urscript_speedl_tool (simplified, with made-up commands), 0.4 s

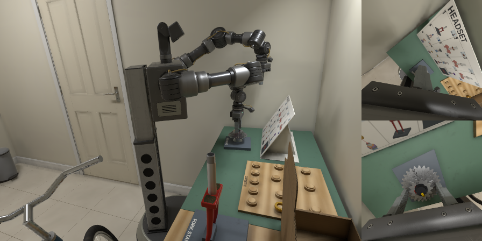R 315 519 1229, 0 100 -1, -45 0 -89, 70. L 488 266 1348, 0 100 0, 35 0 -94, 0. Base. Camera 1390, -3 33 94, 100 8 0

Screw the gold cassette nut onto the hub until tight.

right: speedl(in_tool([0.089, 0.096, -0.052, -0.08, 0.03, -0.35]), a=5)
right: rq_move(93)
left: speedl(in_tool([0.000, 0.000, 0.000, 0.00, 0.00, 0.00]), a=5)
left: rq_move(255)
set_base([0.000, 0.000, 0.000])
